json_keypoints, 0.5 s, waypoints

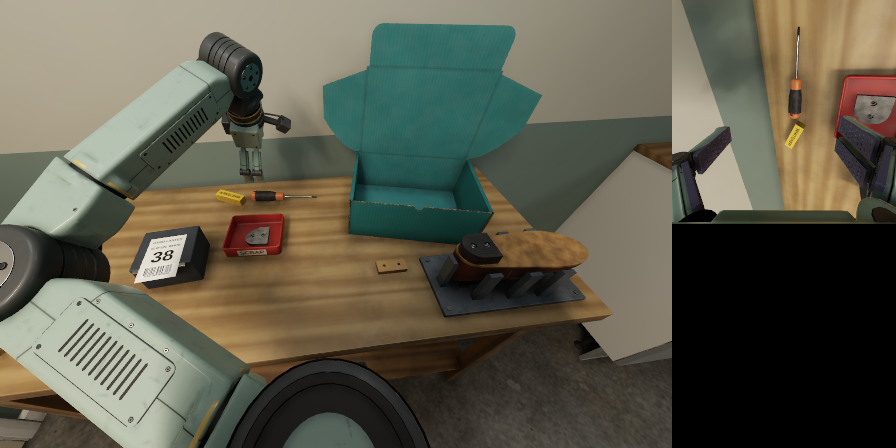R 789 153 178, 43 11 -89, -90 4 -43, 120. Base. Head -4 46. Camera 236 -5 499, 69 -5 -72, -7 -100 0
{"arm": {"points": [737.3, 139.8, 284.9, 852.4, 150.1, 208.0, 726.4, 156.3, 147.4]}, "base": [0.0, 0.0, 0.000], "head": [-0.068, 0.804]}

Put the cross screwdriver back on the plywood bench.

{"arm": {"points": [738.0, 140.8, 283.4, 853.1, 151.1, 206.4, 727.0, 157.2, 145.9]}, "base": [-0.1, 0.1, 0.000], "head": [-0.071, 0.802]}
